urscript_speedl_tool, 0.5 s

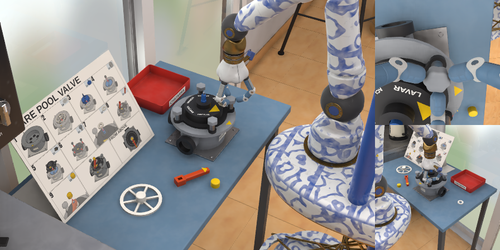R 128 1068 1377, 0 100 0, 36 0 -93, 29, tips 0 -23 132, 20 10 133, -18 11 132. Base. Camera 1195, 0 64 76, 100 0 0

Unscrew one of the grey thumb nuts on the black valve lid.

speedl(in_tool([0.001, -0.001, 0.000, -0.01, 0.00, 2.20]), a=5)
rq_move(193)
set_thumb([0.000, -0.004, 0.000])
set_index([0.006, 0.003, 0.000])
set_middle([-0.002, 0.001, 0.000])
set_base([0.000, 0.000, 0.000])
